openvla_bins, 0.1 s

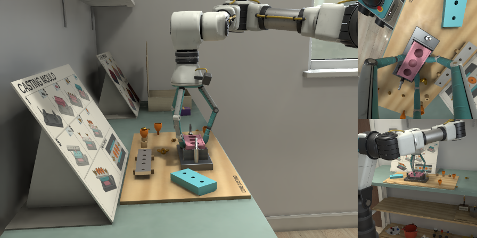R 25 57 982, 2 98 22, -100 4 -6, 56, tips 0 -41 199, 24 15 199, -29 16 199. Base. Camera 334, -2 -98 -22

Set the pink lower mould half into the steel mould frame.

128 130 128 128 128 128 59 128 128 128 128 128 128 128 128 128 128 128 128
